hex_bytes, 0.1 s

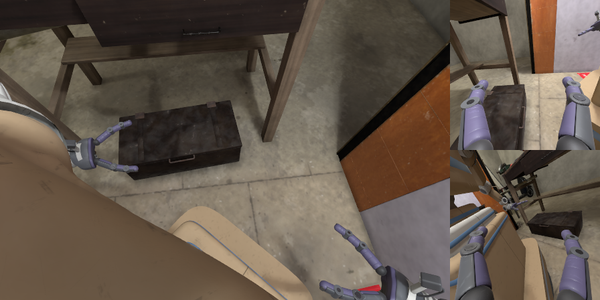R 224 503 16, -83 7 56, 53 43 73, 126, tips 0 -74 146, 0 74 147. L -276 569 305, 96 7 27, 27 9 -96, 126, tips 0 75 146, 0 -74 147. Camera 985, 0 89 45, 100 0 0

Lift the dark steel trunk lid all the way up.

80080080080380A7EA000800800800800800800800800800800800800000800800800800800800
